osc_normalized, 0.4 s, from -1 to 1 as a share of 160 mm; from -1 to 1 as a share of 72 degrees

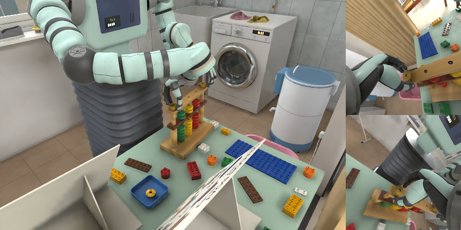R 417 -75 931, 0 0 -100, -98 21 1, 37, tips 12 14 104, 20 64 106, 6 64 105. L 395 113 930, 0 0 -100, -87 -49 0, 37, tips 13 -14 105, 20 -64 105, 6 -64 105. Base. Camera 864 -548 1320, -58 60 -55, 74 68 -3

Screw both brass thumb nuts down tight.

[0.008, 0.000, -0.003, 0.000, 0.000, 0.000, 0.28, -0.001, 0.034, 0.000, 0.000, -0.038, 0.000, -0.001, -0.027, 0.001, 0.005, -0.002, -0.004, 0.000, 0.000, 0.000, 0.28, 0.004, -0.039, 0.000, 0.000, 0.033, 0.000, 0.000, 0.035, 0.000, 0.000, 0.000, 0.000]
